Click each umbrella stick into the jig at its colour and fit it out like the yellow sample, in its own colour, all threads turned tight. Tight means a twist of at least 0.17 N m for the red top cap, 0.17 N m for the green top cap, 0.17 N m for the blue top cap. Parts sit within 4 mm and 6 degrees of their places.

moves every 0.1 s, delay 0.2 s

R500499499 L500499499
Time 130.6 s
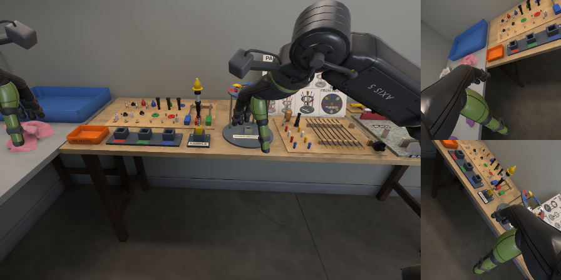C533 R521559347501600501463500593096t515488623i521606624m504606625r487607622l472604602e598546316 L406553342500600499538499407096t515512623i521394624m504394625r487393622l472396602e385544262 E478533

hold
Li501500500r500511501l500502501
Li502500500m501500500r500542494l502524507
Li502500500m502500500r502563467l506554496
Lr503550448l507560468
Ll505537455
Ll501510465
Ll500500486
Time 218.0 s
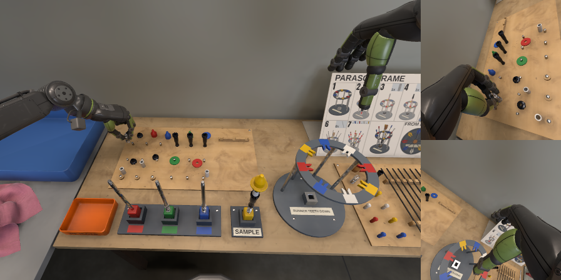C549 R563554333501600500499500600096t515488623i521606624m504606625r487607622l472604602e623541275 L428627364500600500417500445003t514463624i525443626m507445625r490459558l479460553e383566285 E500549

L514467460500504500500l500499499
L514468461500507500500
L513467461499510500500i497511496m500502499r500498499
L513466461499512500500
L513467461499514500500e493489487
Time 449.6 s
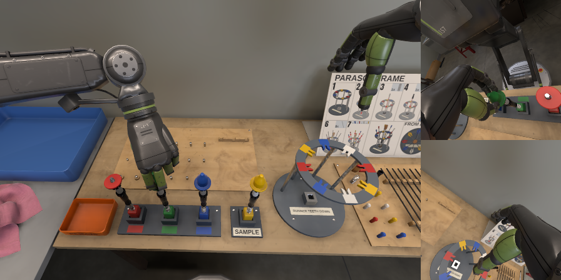C549 R563554333501600500499500600096t515488623i521606624m504606625r487607622l472604602e623541275 L470598308500600500468500595017t514470624i525438625m507438625r491460560l479461554e397542299 E500549

L499499499501553501500t501491498i499506499m500504499r500499499e535488514
L499499499501529501500t500498500i500501500m500501500r500500501
L498499499t500502500i500499500m500499500l500500501
Lt500503500i500497500m500496500
Lt500505500i500494500m500494500r500500501
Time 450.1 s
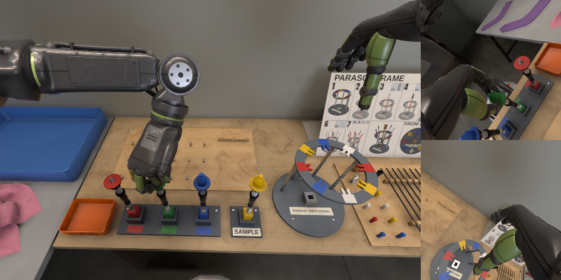C549 R563554333501600500499500600096t515488623i521606624m504606625r487607622l472604602e622541275 L469598308500600500547500588019t515471625i525437626m507438625r490460559l479460553e415538309 E500549

L499499499500500500500i499494500m500494500r500500502l500500503
Lt500502500i499497500m500497500
Lr500500502l500500503
L499499499500484500500r500500502
L500499499500461499500r500500502l501500502e477501490
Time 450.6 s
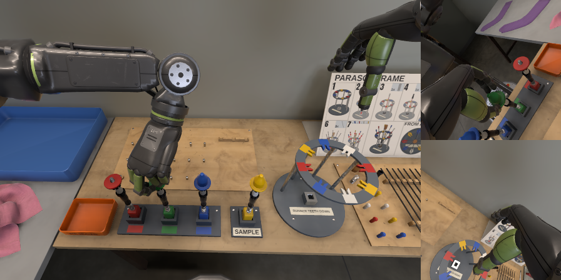C549 R563554333501600500499500600096t515488623i521606624m504606625r487607622l472604602e622541275 L469598308500600500547500588030t515476625i524431626m507431625r490460561l478461556e416538309 E500549

L499499500500446499500r500500502
L498499500500441500500r500500502l500500502e461500478
L499500499499440500500r500500502
L499499499500440499500l500500501e457498467
L499499499500441499500r500499501
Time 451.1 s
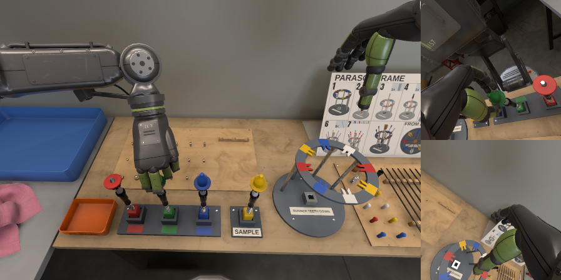C549 R563554333501600500499500600096t515488623i521606624m504606625r487607622l472604602e623541275 L470598309499600500468500595030t515476625i524431626m507431625r490460564l478461559e403539302 E500549

L499499499501441499500e464495461
L499499499501445499500
L499499499500451499500
L500499499500456499500t500494500i500506500m500504501e486487474
L500499499500468500500i500507500
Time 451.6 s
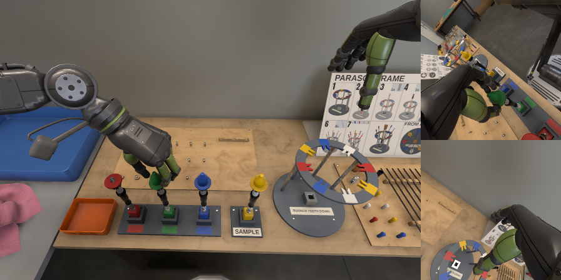C549 R563554333501600500499500600096t515488623i521606624m504606625r487607622l472604602e623541275 L470598309500600500402500518030t515476625i524431626m507431625r490460566l478461560e383537283 E500549

L501498499500481500500t500494500i500507500m500505500
L500499499500491500500t500498500i500505500m500506500
L500499499500496500500t501500499i500501499m500506499
L500499499500503500500m500503499
L500500499500512500500t502491498i499506498
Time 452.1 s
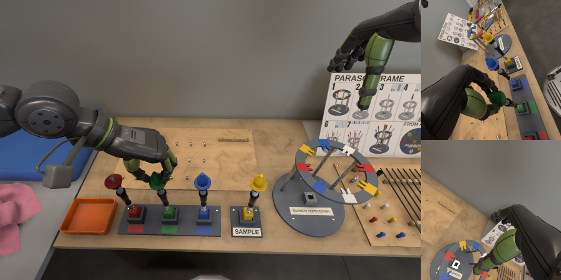C549 R563555333501600500499500600096t515488623i521606624m504606625r487607622l472604602e623541275 L470598309501600500403500476020t514472625i524437626m507437626r490460566l478461560e379532275 E500549

L500500499500526500500t502486497i499508498m499503498r500500497l501500497e503520514
L500499499500539500500t500487498i499507499e508527523
L500499499500548500500t500487497i499508498m500504498r500500497
L500500499500555500500t500487497i498509498m500505498r500500497l501500498
L501500498500559500500t500486496i498510497m500506498l500500498e535506540
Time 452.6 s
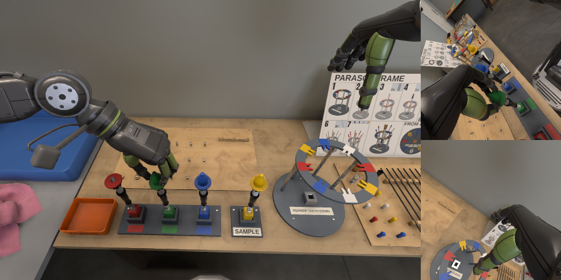C549 R563554333501600500499500600096t515488623i521606624m504606625r487607622l472604602e623541275 L470598309500600499402500520017t515471625i525438626m506438625r490460563l479461557e381539281 E500549

L501499498500560500500t500484496r500500497l500500498
L500499498500560500500t500484495r500500497l500500498e543499535
L500500498501559500500l500499498e545494530
L500499498501559500500i498510497r500499498l500499498e545491525
L499499499501561501500
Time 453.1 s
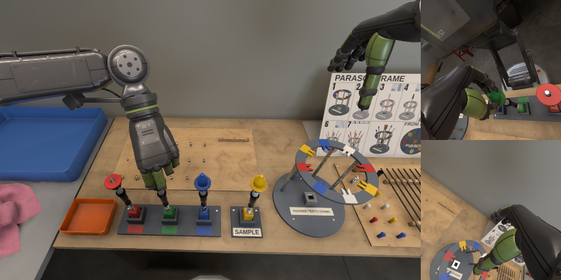C549 R563555333501600500499500600096t515488623i521606624m504606625r487607622l472604602e623541275 L470598308501600499472501596017t515470625i525438626m506438625r491460559l479460554e399543300 E500549

L498499499501549501500t500491498i499506499m500503499e533490513
L498499499501525501500t500499500i500501500m500501500r500501501l500500501
Lt500502500i500498500m500498500
Lt500504500i500496500m500496500
Lt500506499i500491499m500493499r500500502l500500501
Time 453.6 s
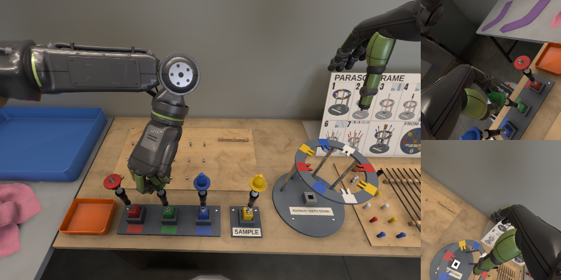C549 R563554333501600500499500600096t515488623i521606624m504606625r487607622l472604602e622541275 L470598308500600499547501588019t515471625i525437627m506438626r491460558l478460553e415538309 E500549

Li499493499r500500503l500500502
Lt500502500i499497499r500500503l500500503
L500499499500488500500t500499500r500501503l500500503
L500499499500465500500r500500502e481500492
L500499499500448500500r500500502l500500502
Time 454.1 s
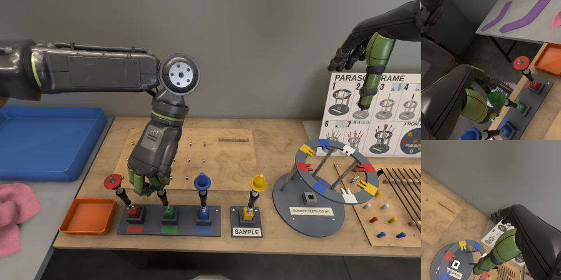C549 R563554333501600500499500600096t515488623i521606624m504606625r487607622l472604602e622541275 L470598308500600500545500589032t514477624i524430625m506431625r491460562l478460556e416538309 E500549

L499499500500442500500i500501500r499499503l501501503e460502479
L498500499500441499500e459500474
L499499499501440499500l500501501
L499499499501440500500e458498464
L499499499500440500500
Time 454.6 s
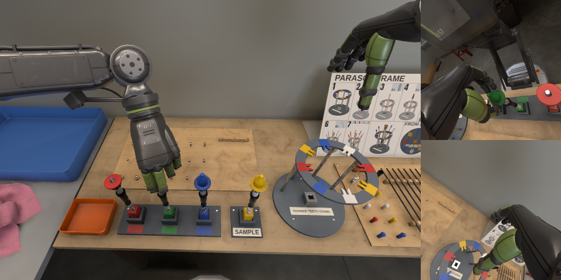C549 R563554333501600500499500600096t515488623i521606624m504606625r487607622l472604602e623541275 L470598308499600499452500588030t515476624i524431625m506431625r490460566l479461560e400539300 E500549

L499499499500444499500e468493462
L499499499501450499500l501500500
L500499499501454499500t500498500i500502500m500501500e485486472
L500499499500465499500t500496500i500505500m500504500
L500498499500479499500t500496500
